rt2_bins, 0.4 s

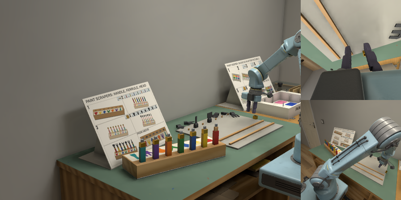R 487 -270 926, 2 9 -100, 97 -23 0, 29. Base. Camera -519 1579 1526, 66 -70 -26, -73 -69 0

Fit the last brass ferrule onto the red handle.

0 135 78 110 129 126 147 152 128 128 128
